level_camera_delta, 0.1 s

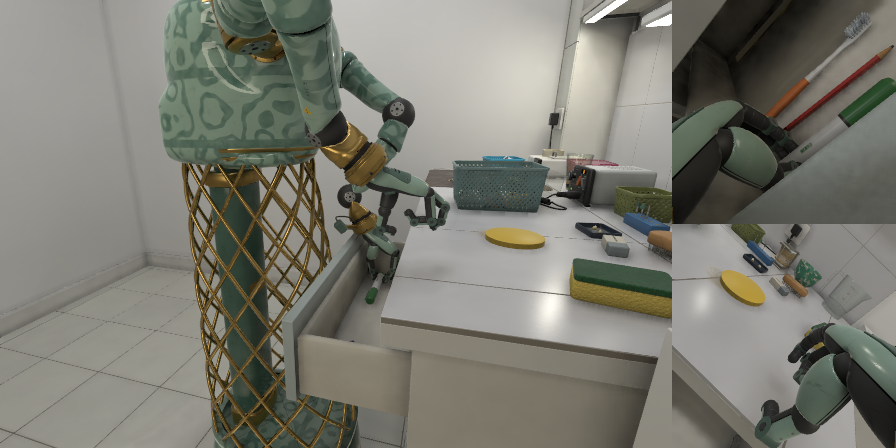R 114 160 495, 18 98 12, 98 -16 -15, 31, tips 13 9 91, 13 69 91, 6 37 63. L 100 347 745, -11 99 -1, -97 -11 22, 10, tips 13 -27 104, 18 -49 105, 5 -50 104. Camera 957, 0 28 96, 100 1 0

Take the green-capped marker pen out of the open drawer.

R500500500t499501500i500500500m500500500 L500501500500500499490t506463479i498524486m499514493
